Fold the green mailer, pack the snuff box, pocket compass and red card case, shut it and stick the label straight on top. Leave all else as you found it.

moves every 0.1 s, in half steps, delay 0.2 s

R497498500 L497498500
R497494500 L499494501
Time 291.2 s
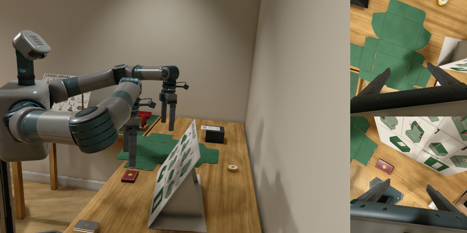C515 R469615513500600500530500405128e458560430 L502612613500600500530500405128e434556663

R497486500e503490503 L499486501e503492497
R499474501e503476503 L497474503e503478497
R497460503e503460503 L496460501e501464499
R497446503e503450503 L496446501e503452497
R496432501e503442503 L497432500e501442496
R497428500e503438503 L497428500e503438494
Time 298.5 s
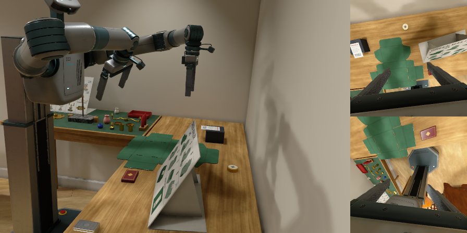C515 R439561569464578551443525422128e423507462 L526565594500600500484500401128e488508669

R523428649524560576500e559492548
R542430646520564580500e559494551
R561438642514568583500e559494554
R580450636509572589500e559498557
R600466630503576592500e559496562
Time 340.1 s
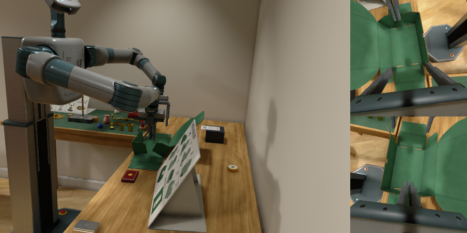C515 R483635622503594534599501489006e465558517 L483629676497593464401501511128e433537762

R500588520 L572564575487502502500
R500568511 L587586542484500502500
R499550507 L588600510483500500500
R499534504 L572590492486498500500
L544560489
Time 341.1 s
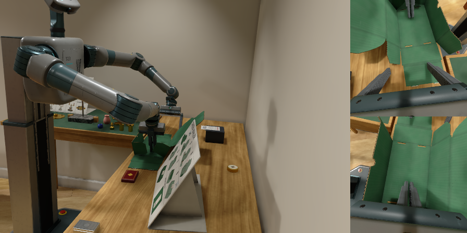C515 R484652628504594534599500488006e463570524 L502648689495588452401500511128e441545756

L497498486
L494500475
L494502463
L494502461
L495502470
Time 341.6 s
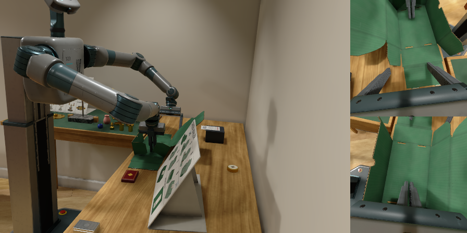C515 R484652628504594534599500488006e463570524 L502649687495588452401500511128e442546756

L493500482
L473496488
L449490484503500500465
L435480479510498498500e478476517
L430472469520500497460
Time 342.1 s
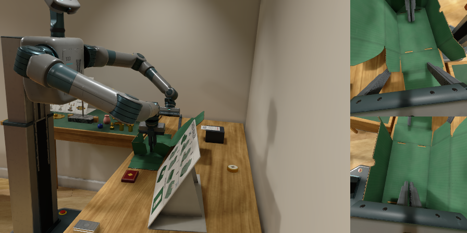C515 R484652628504594534599500488006e463570524 L498649682495588453401500511124e442546756

L441474452521500498481
L453482436520500497500
L467494421517500497500
L480506414515500495500
L495518412514498494500
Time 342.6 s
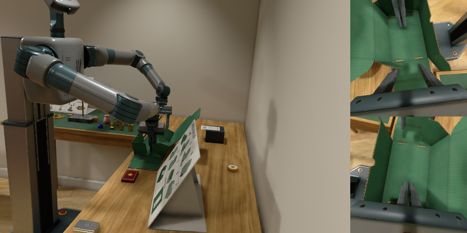C515 R484652628504594534599500488006e463570524 L488645673497593464401501510075e443542755

L511526416514498494500e585514429
L524528429513498493500e579514429
L530526443511500494500
L523518464
L514508483503500497500
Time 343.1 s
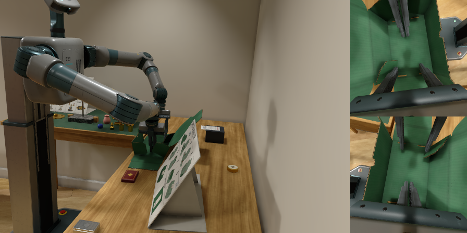C515 R484652628504594534599500488006e463570524 L489649658501596473401504510075e456543746

L504502493
L499496501
L483486520494500503500
L468474544490502504504
L466468567487502507500
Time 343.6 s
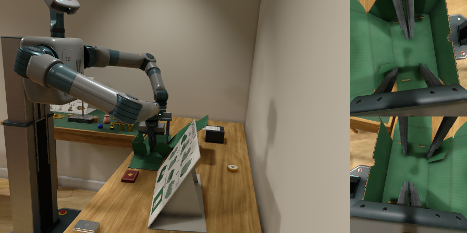C515 R484652628504594534599500488006e463570524 L491651655502597475401505510075e461545741

L473468583485502507512
L490474591485502507500
L506480589486502506500
L510488565
hold
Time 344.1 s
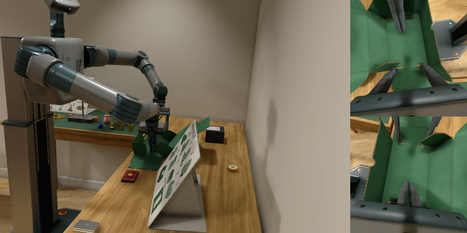C515 R484652628504594534599500488006e463570524 L487645670498594466401501511091e447542753

L502498513499500501500
hold
hold
hold
hold
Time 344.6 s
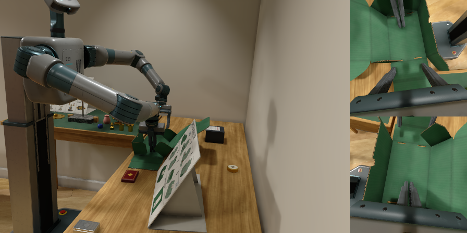C515 R484652628504594534599500488006e463570524 L488644676496593463401500511091e441541757

hold
hold
L501500499
hold
hold
L499500499
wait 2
L481510540507498493460
L462520580514496486460e437490537
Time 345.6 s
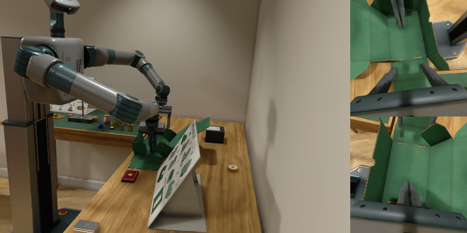C515 R484652628504594534599500488006e463570524 L488645676496593463401500511091e441542757

L430524602517494480460e398490554
L408518595515492478460
L385512573510494484460
L371508551505496489460
L362502525503498494488
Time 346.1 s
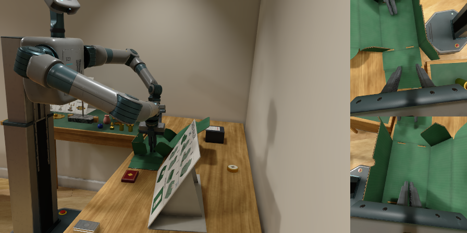C515 R484652628504594534599500488006e463570524 L480648690506595470401509508044e427540764

L363500501
L390498455
L423498418
L460498420
L482500447
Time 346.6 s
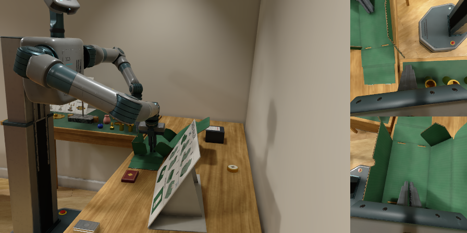C515 R484652628504594534599500488006e463570524 L452649693511596473401514507000e407540771

hold
hold
hold
L499498499
L503498497
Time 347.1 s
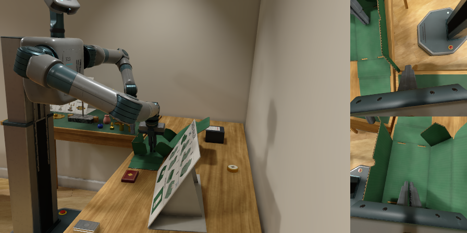C515 R484652628504594534599500488006e463570524 L449649684511596473401513507000e413542769

L527498487500498492500
L553496479498496484500
L573496487498496484500
L582496501
L584494505496500501500
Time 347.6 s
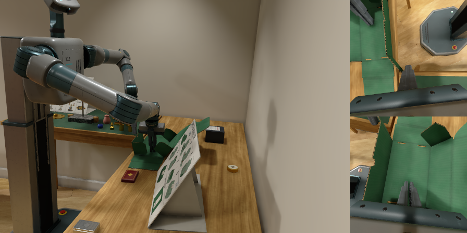C515 R484652628504594534599500488006e463570524 L455649682517595473402519505000e416542768

L586492500493502510500
L583490483490504516500
L577490466489506517500
L565490446490506519500
L551496433495506517500
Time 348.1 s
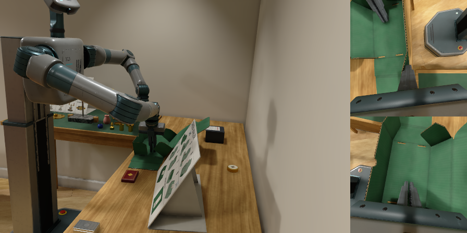C515 R484652628504594534599500488006e463570524 L470648682512594469401514506000e423542766

L534500422499504516500
L517506416503504514500
L493512415510504513500e599512432
L474516420514504511500e591512435
L462516436514504508500e575512439
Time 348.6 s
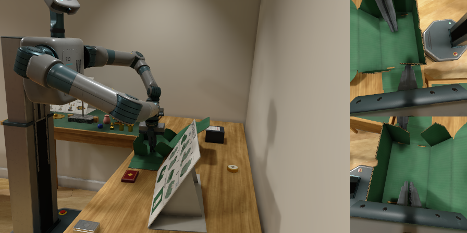C515 R484652628504594534599500488006e463570524 L478648667498595468400501509000e444544754

L458514451513502507500
L467510471509502505500
hold
hold
L499498501500500500500
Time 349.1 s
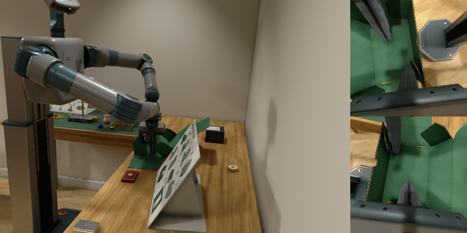C515 R484652628504594534599500488006e463570524 L472651657493597475401496511000e455546746

L519492518493498496500
L539484540487498493500
L545480563484496490500
L537480580484496488500
L513482587487494485500
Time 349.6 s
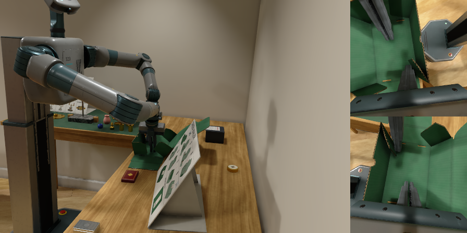C515 R484652628504594534599500488006e463570524 L475650661495596472401498511000e452545748

L496486588493494485500
L489490564497496489500
L491494536498498493500
hold
hold
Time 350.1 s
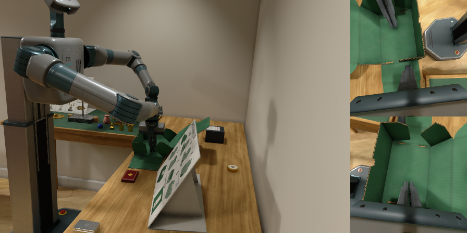C515 R484652628504594534599500488006e463570524 L477647676505594465401508507000e434543761

hold
hold
hold
R496464501 L526482539511504508500
R497414500500500500540e515446490 L548466574520502517540
R497372489500506500540e518420478 L552462578522482521540e521474493
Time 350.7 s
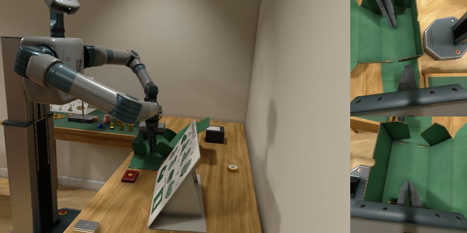C515 R484652628504594534599500488006e463570524 L477647677505594465401508507000e432542762

R494366472499514501540e515414467 L535470556516456518540
R491396458496534507540 L519482535513436515534
R492434451493554513500 L513490527513424512500
R492464445492570517500 L513494524512422511500
R493480438490578519500 L513496524512420511500
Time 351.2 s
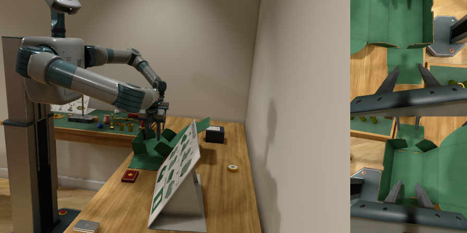C515 R484633625506594533598501481060e466557520 L485642689499597476401497490075e433539762

R490488432490580519500 L512498522509420511500
R490490429490580519500 L509496522510420513500e510496496
R489492428490580519500 L509496522510420513500e514492494
R489492428490580519500e491492472 L510496524510420513500
R487494427490580519500 L509498525510420513500
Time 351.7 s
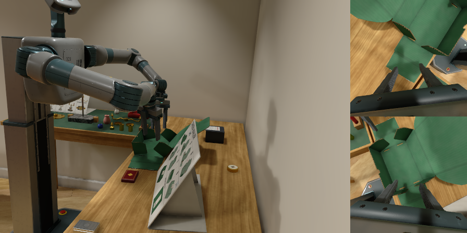C515 R482628611508597522572510431075e464555512 L488641694502599484424491435075e433538761

R487494427489580517500 L509498525510420510500
R484498430489580517500 L508498524510420510500
R486502431489578517500 L506498523509424511500
R486514425492570517500 L505496515506444508500
R487530418492560514500
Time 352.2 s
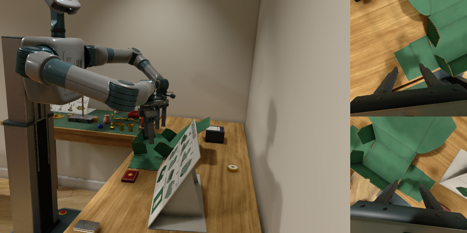C515 R480627599506599513528510405075e462554507 L490641699501600491465492407075e435538761

R485562408495540511500e462532441
R485586408497522506500e455540437
R487576430
R494546458
hold
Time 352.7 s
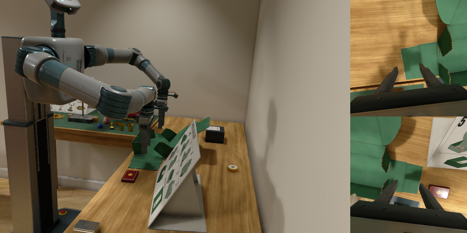C515 R478635583500600507490507401075e456559497 L491641701499600493489493401075e436538760

hold
hold
hold
hold
hold
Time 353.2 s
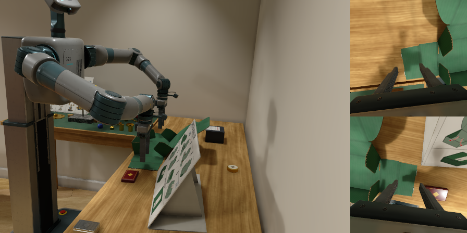C515 R478641578500600506489506401075e453562493 L491641701499600493489493401075e436538760

L497498497
L497496497
hold
L497496497
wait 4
Re500498503 L499500499e511494494
Re499496504 Le513488493
Re497492506 Le514484491
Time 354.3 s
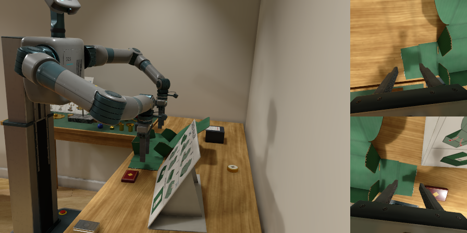C515 R478641578500600506489506401075e453562493 L490641701500600494489494401075e436538760

R496502499e497490506 Le515482490
Re497488506 Le515480490
Re496486507 Le517476488
Re496484507 Le518474487
Re495482509 Le520472488
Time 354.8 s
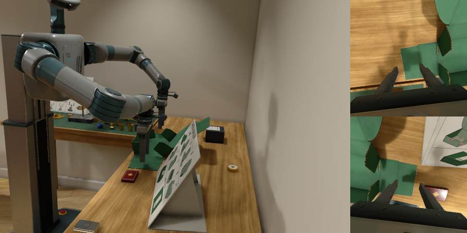C515 R477641578500600506489506401075e452560493 L490641701499600494489494401075e438535759

Re495482509 Le521470487
Re495480509 Le520472485
R499498499e493480510 L499498499e521472484
Re493478510 Le521470484
Re492478511 Le522470483
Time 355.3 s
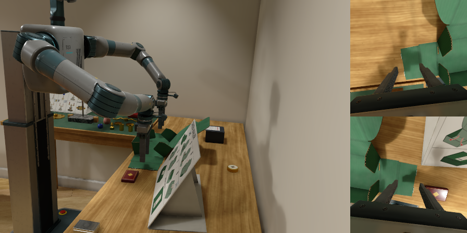C515 R477641578500600506489506401075e451555495 L490641701499600494489494401075e441528757

Re492476511 Le524470481
Re492476511 Le524470481
Re493476513 Le522470480
Re493476513 Le521472481
Re493476513 Le521474481
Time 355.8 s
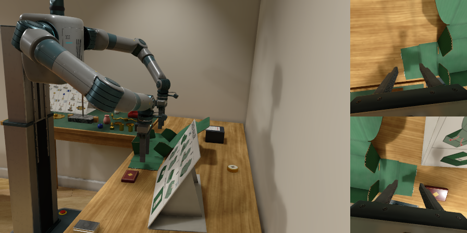C515 R477641578500600506489506401075e449550496 L491641701499600494489494401075e445521754

Re493476513 Le519474480
Re492476514 Le519476480
Re492474514 Le519474480
Re493474516 L499496499e519476477
Re492474517 Le519476477
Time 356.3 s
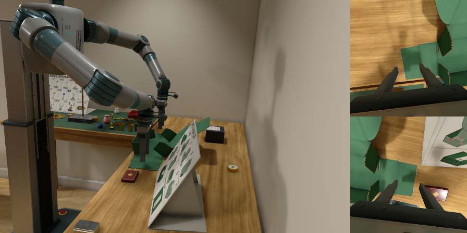C515 R477641578500600506489506401075e448547498 L490641701499600494489494401075e447517751

R499496499e493476516 Le517480480
Re495480514 Le515484481
Re496486510 L496496499e511488486
Le507492490
hold
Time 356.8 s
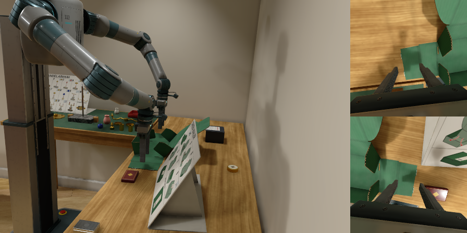C515 R477641578500600506489506401075e446541501 L491641701499600494489494401075e451511747

hold
hold
hold
R497520500 L499518496
R497542503499500499500 L498542490
R496556504 L497556489503500500500
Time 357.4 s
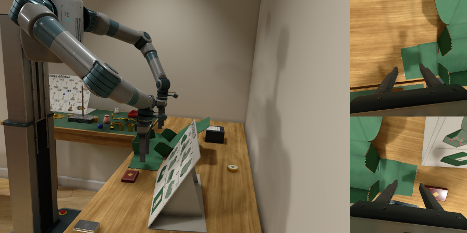C515 R477641578500600506489506401075e446540502 L490641701499600494489494401075e451511747

R499554504 L497554489e523536464
R499544501 L498544490e522526468
R497534500 L498534493e515522476
R497520500 L497520494
R497510503
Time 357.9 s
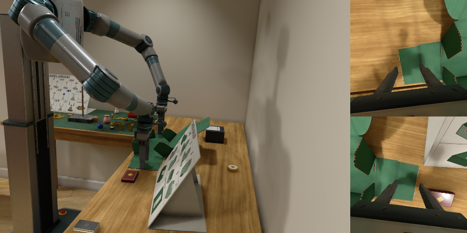C515 R477651578500600506489506401075e444545506 L491650699499600494489494401075e454517742

R499502510 L497502489
R500500517 L497498480
R502500527 L497498472
R502498527 L495498470
R500498523 L495498479
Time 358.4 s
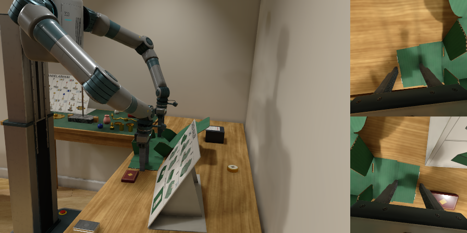C515 R477653580501600505489505401076e444547508 L490653697499600495489495401075e455519739

R500496517 L495496485
R500486517 L497484483
R500472517 L497472483
R499460518e513480496 L498460479
R499456521 L497456475
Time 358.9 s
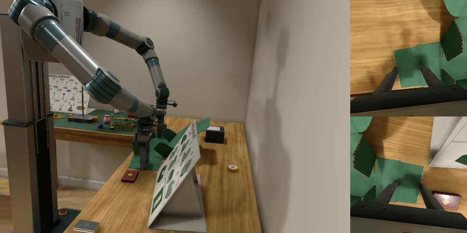C515 R478653582500600504489504401078e445547510 L490653696500600496490496401077e456519739

R499456524 L495456470
R502456527 L495458468
R502458530 L494460466
R502460532 L495462465
R501464534 L495464462e506484500
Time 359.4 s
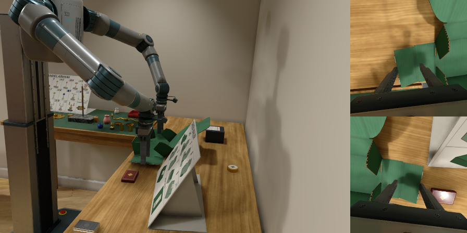C515 R478645584501600503489503401078e448543510 L490645694500600497490497401077e455514742

R501468531 L494470466e507486498
R499486504 L498486493e500490503
R495504473 L502504524e490498510
R492524448 L504522548e486504512
R490536438 L503534558
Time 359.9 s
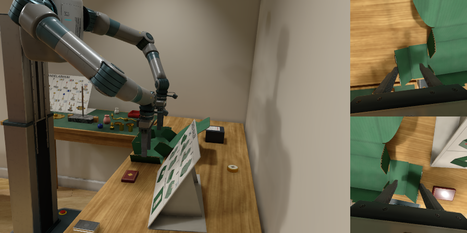C515 R478639588501600504489504401076e450541511 L489639690500600496490496401076e456512742

R490548446 L502548549
R494556461 L501556537
R495544476 L499544521
R497526489 L500524508
hold
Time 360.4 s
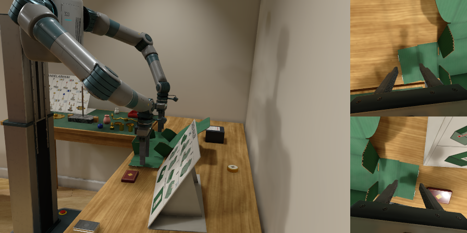C515 R477648578501600506490506401075e444544504 L490648699499600495489495401075e453516743

R497502497 L499500499
hold
hold
R501504499510500498500 L497504497489500500500
R503508503521500498500e483504475 L496508493479500502500
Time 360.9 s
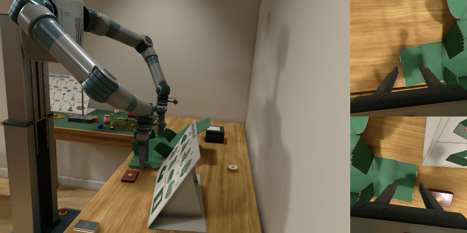C515 R477650577501600506489506401075e443545504 L491650700499600495489495401075e454516742

R503508508525500497500 L496506487475500503500
R502500518525500497500 L497498477476500502500
R500496525523500497500 L497494472479500502500
R501490528520500497500 L495490470480500500500
R502478527 L495478473
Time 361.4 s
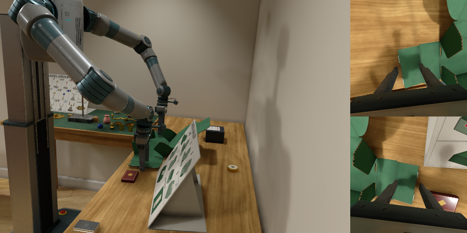C515 R478651579502598518490518402075e440546500 L490651698498598482489482402075e451518744

R500464523 L497462475e497484509
R500454525 L495452470e504472507
R501454531501500501474 L494454463500500500474
R501476534494500500500 L494476463507500498500
R502498530484500502460 L495500468514500500465
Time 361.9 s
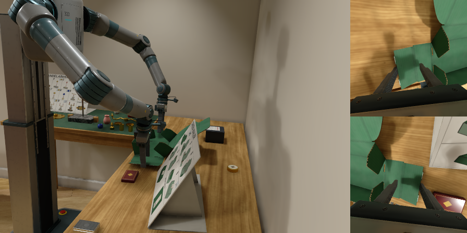C515 R478647583503597524490524404076e440545498 L490647694498597476490475404076e449516746

R500510520484500502470 L495510479514500500500
hold
hold
hold
L497498497501500499500
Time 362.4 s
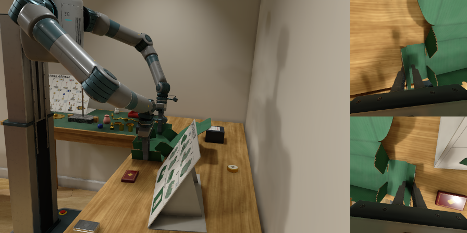C515 R479645588502598517489517402021e444545505 L489645689498598482490482402021e453515743

hold
R497498500500500500479 L499498499501500499479
hold
hold
hold
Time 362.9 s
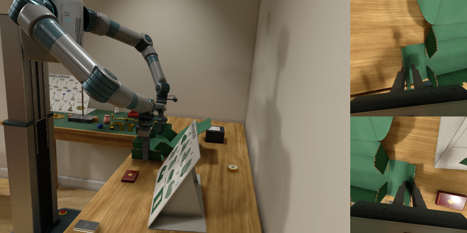C515 R479645588502598517489517402008e444545505 L489645689498598483490483402021e453515743

L499498504
hold
R498488493 L497486503
R499466499e514478500 L497462500
R500444506e521470501 L497442492
